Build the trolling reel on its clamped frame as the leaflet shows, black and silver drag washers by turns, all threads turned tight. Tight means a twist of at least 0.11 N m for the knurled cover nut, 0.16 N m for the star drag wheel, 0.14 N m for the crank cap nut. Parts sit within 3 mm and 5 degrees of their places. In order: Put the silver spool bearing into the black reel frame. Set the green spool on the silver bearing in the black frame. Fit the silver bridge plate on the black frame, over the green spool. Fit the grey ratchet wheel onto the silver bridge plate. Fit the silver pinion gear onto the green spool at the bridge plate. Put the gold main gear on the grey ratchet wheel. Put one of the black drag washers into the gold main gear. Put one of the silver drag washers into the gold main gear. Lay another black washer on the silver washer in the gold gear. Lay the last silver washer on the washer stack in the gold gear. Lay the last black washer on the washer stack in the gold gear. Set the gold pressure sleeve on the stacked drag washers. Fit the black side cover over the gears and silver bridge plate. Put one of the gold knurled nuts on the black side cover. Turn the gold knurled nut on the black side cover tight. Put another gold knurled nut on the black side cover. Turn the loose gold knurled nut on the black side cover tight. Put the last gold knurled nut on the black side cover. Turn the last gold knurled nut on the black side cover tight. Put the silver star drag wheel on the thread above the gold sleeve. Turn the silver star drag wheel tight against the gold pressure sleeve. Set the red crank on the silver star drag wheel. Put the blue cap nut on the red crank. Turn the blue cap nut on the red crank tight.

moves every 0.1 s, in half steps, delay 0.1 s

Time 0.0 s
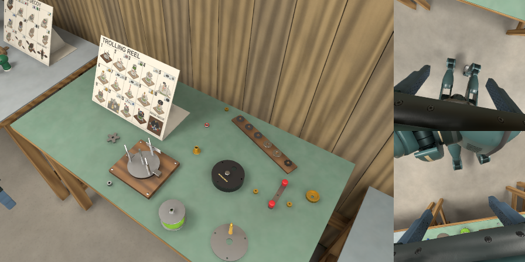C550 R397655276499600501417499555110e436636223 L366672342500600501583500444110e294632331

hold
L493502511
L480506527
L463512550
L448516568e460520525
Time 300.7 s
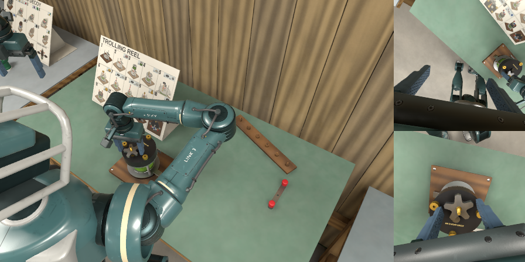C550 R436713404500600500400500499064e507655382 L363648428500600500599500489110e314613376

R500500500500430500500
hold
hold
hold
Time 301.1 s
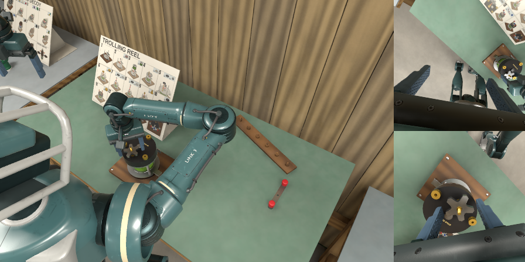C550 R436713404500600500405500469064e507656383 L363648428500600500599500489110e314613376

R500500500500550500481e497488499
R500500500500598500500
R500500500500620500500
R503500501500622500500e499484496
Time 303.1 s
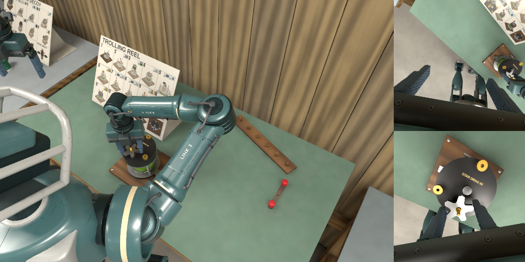C550 R436713404500600499600500501051e505644380 L363648428500600500599500489110e314613376

R499500503502542499500e495486498
R499500503502542499500
R499500503500542500500
R499500503500542500500
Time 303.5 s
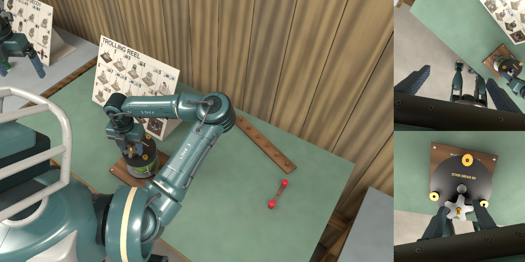C550 R436713404500600500596500471051e505642380 L363648428500600500599500489110e314613376

R499500503502542499500
R499500504502542499500
R499500504500542500500
R499500504500542500500
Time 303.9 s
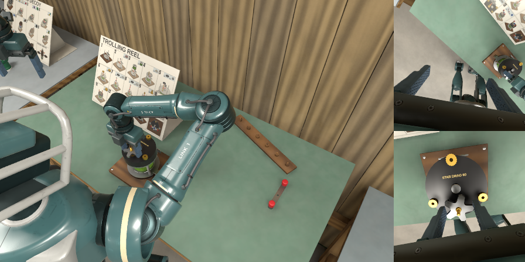C550 R436713404499600499582500443051e504641380 L363648428500600500599500489110e314613376

R499500504502542499500
R499500504502542499500
R499500504502542499500
R499500504500540500500e493486498
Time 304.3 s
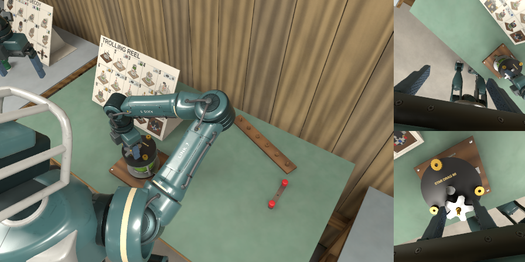C550 R436713404500600500561500421051e504640379 L363648428500600500599500489110e314613376

R499500504500532500500
R500500500500490500500
hold
hold
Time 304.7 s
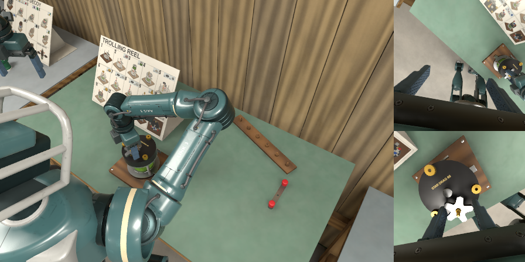C550 R436713404500600499558499419050e504639379 L364648428500600500599500489110e314613376

hold
R496500501501498502504
R496500501501504502500
R496500501501518502500
R496500499500528500500
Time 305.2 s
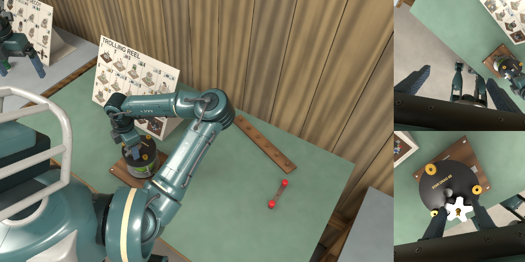C550 R436713404500600499554499416050e504638379 L364648428500600500599500489110e314613376

R496500501500522500500
R496500501
R496500501501502502500
hold
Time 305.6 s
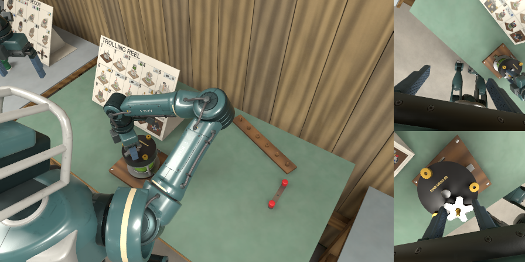C550 R436713404500600499546499411050e503638379 L363648428500600500599500489110e314613376

hold
R500500500500500500500
hold
hold
hold
R500500500500500500511
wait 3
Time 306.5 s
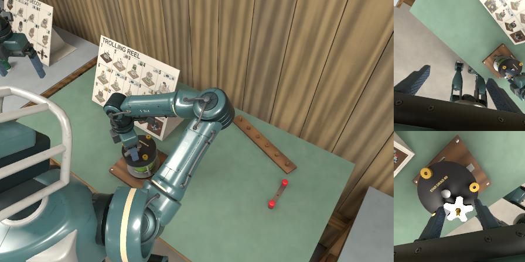C550 R436713404500600499546499411061e504638379 L363648428500600500599500489110e314613376

R500496500
R498476501
R500456500
R515452499
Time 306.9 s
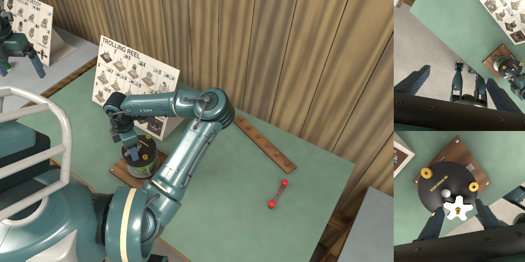C550 R436710404500600499546499411061e504636378 L363648428500600500599500489110e314613376

R537462495501498502500
R574482488500494500500
R610498481500490500500
R628510477500488500500
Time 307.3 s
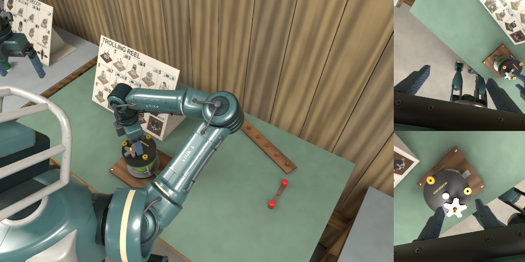C550 R447703402500600500549500413061e516638367 L363648428500600500599500489110e314613376

R633518475500486500500e586546398
R632522475499484498500e574548394
R633524475499482498500
R633528475499482498500
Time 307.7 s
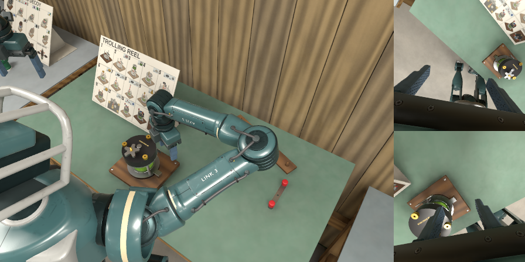C550 R475707397499600500558500418061e533649345 L363648428500600500599500489110e314613376

R633530475499482498500
R633530475499482498500
R632530475499482498500
R632532475501482497500
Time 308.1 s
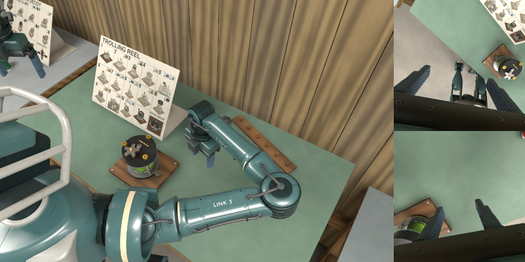C550 R502713392499600500568501427061e539663324 L363648428500600500599500489110e314613376

R632534475501482497500
R633536473499482498500
R631538474499484498500
R628540477499486498500e492526467
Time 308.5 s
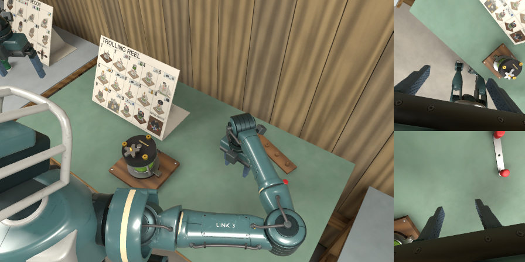C550 R530721387499600500577501436061e539671312 L363648428500600500599500489110e314613376

R627544475499488498500
R613548478502492499500
R595552480
R564548487
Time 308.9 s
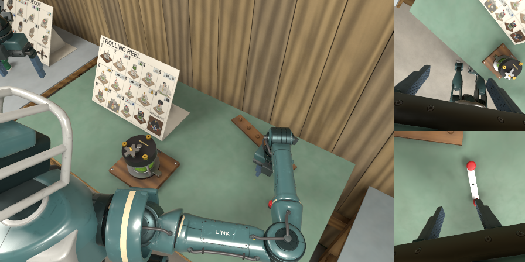C550 R554731382498600501581502442061e538674309 L363648428500600500599500489110e314613376

R533540497
R511522502
R503508501499498498500
hold
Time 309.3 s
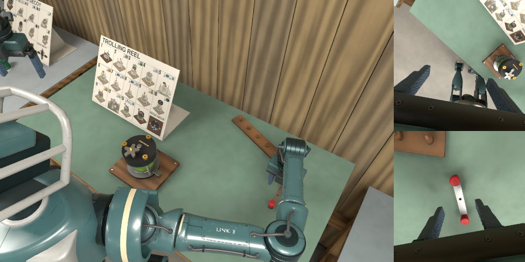C550 R560737381499600501581501442061e538673310 L363648428500600500599500489110e314613376

R500500500
R500502500500502500469
R499516498
R498534494499502498500
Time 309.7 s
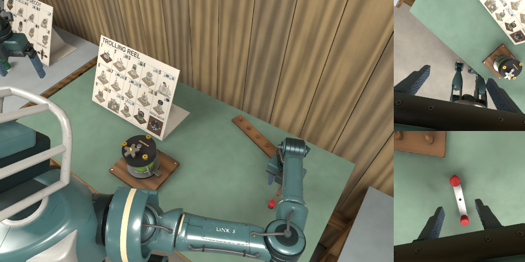C550 R560738381499600500581501442052e538673310 L363648428500600500599500489110e314613376

R498544494
R499542498
R500536500e504490511
R500530500e504490511
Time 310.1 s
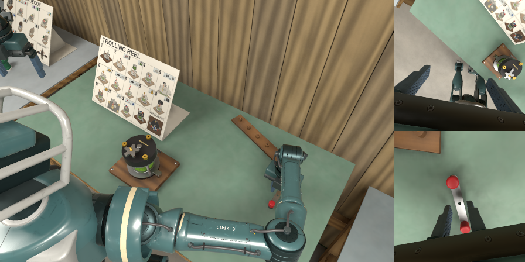C550 R560747380500600500581500441030e539672311 L363648428500600500599500489110e314613376

R500518500e503494508
Re501498502
hold
hold
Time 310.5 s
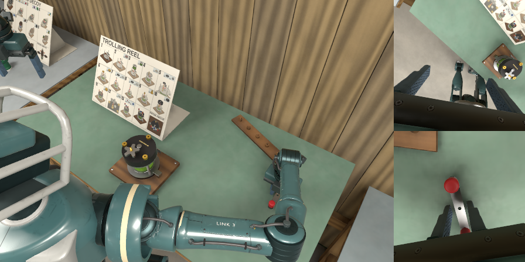C550 R560750380500600500581500441030e539671312 L363648428500600500599500489110e314613376

R500500500500500500481
hold
hold
hold
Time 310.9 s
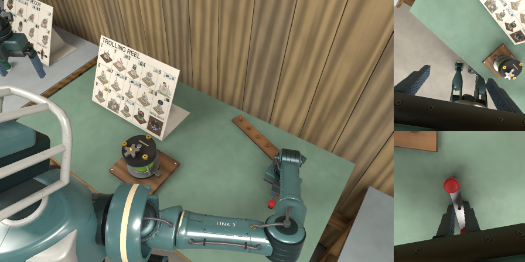C550 R560750380500600500581500441018e539671312 L363648428500600500599500489110e314613376

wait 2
R494476502500498500490
R484452504500492500500
R455434510500484500500
R421428516500476500500
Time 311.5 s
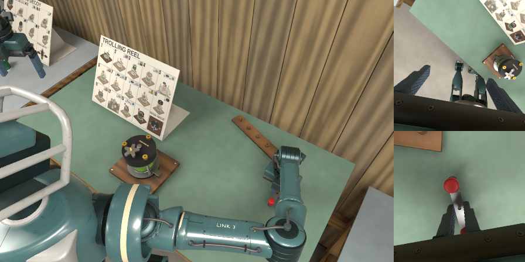C550 R558743380500600500583500445017e538671309 L363648428500600500599500489110e314613376

R399432522500468500500
R387438524498462501500
R382446526498458501500
R382450526499456503500
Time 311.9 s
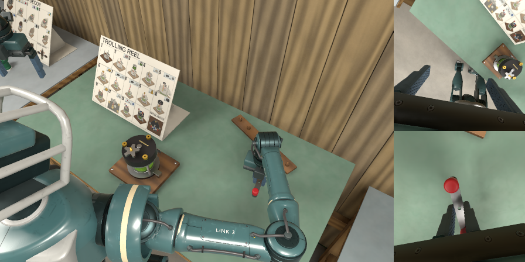C550 R536729384501600500594499466017e539670311 L363648428500600500599500489110e314613376

R379452525499454503500
R379454525499452503500
R377456526498448501500
R380458527498448501500e497464580
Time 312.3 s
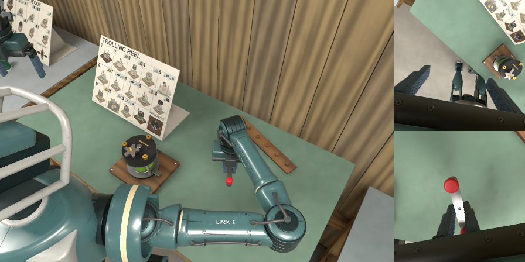C550 R511719389501600500600499500017e539666323 L363648428500600500599500489110e314613376

R378460527501448502500e490456589
R377458526501448502500
R377462526499450503500
R375464526499452503500
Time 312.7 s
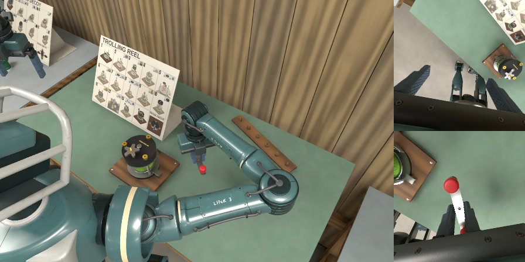C550 R486710395501600500593499537017e535657343 L363648428500600500599500489110e314613376

R374464527501454502500e446450609
R375466526501456502500e436450604
R374470529501458502500e424456602
R378478527501462502500e414468597
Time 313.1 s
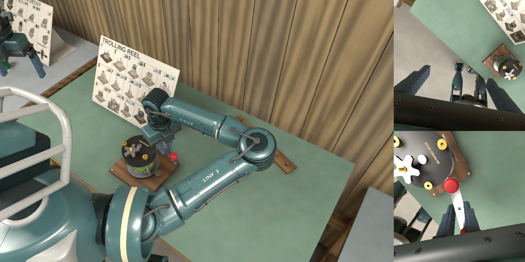C550 R460703400501600500575499566017e522646365 L363648428500600500599500489110e314613376

R389492523498472501500e421474580
R407504519499478503500e428488565
R441518513501486502500
R471526508501492502500
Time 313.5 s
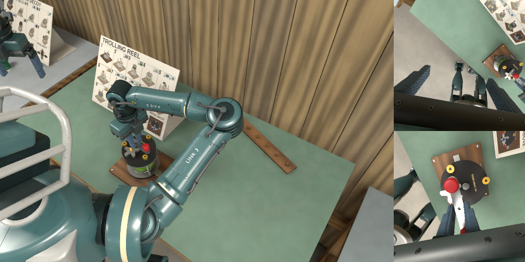C550 R438702404500600499561500580017e507644379 L363648428500600500599500489110e314613376

R491518503
R498508501
R500500500502500499500
hold
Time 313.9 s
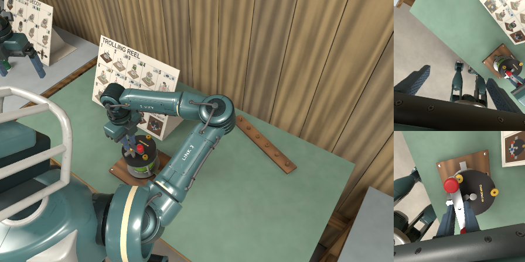C550 R436705405500600500559500581017e506645380 L363648428500600500599500489110e314613376

hold
R502504499
R501508497
R501510497
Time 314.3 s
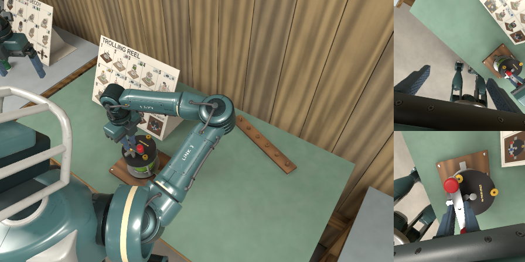C550 R436705405500600500559500581017e506645380 L363648428500600500599500489110e314613376

R500510500
R500510500
R500510500
R502512499
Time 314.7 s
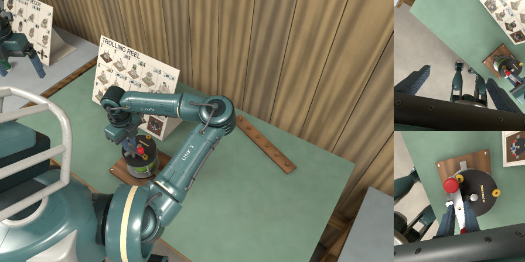C550 R436707404500600500559500581017e506646381 L363648428500600500599500489110e314613376

R500510500
R500510500
R500510500
hold
